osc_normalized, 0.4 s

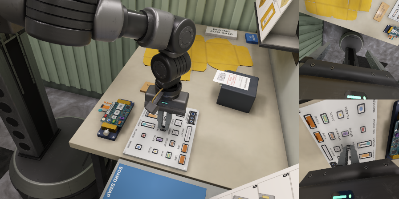R 595 -233 27, 0 0 -100, -100 8 0, 10. L 362 137 308, 0 0 -100, 0 -100 0, 110. Base. Camera 637 -710 530, -14 75 -65, 98 21 4

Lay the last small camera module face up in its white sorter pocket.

[0.002, -0.004, -0.012, -0.001, -0.002, 0.001, 0.55, 0.000, 0.000, 0.000, 0.000, 0.000, 0.000, -1.00, 0.000, 0.000, 0.000]
